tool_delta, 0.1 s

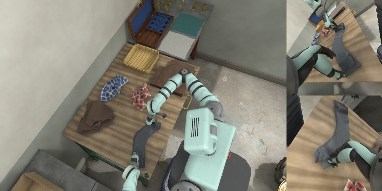R 4 1297 541, 32 90 28, -68 43 -59, 0, tips 13 32 106, 18 43 106, 5 44 106. L -104 1256 270, 0 100 0, 2 0 -100, 58, tips 13 -4 105, 17 -75 106, 4 -75 105. Base. Camera 2148, -4 86 50, 100 5 0

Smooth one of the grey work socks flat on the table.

R500501500501500500500t505541479i496474486m499486492 L500500500500500500499t500500500i500500500m500500500 B500500500
